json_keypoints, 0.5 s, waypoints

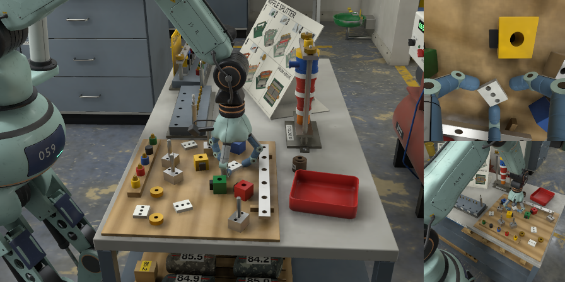R 520 104 8, -1 0 -100, -4 100 0, 48, tips 0 -32 133, 28 16 132, -28 16 132. Base. Camera 861 -841 634, -34 81 -48, 93 37 -3
{"arm": {"points": [521.3, 103.3, 127.8, 521.8, 69.8, 7.7, 519.0, 137.4, 7.9], "thumb": [0.0, -31.8, 132.6], "index": [27.6, 15.6, 132.3], "middle": [-27.6, 16.0, 132.4]}, "base": [0.0, 0.0, 0.000]}

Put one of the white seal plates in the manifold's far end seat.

{"arm": {"points": [521.2, 103.2, 127.7, 521.4, 75.7, 7.6, 519.2, 131.4, 7.8], "thumb": [0.0, -25.4, 131.6], "index": [22.1, 12.9, 131.0], "middle": [-22.3, 12.2, 130.9]}, "base": [-0.1, -0.1, 0.000]}
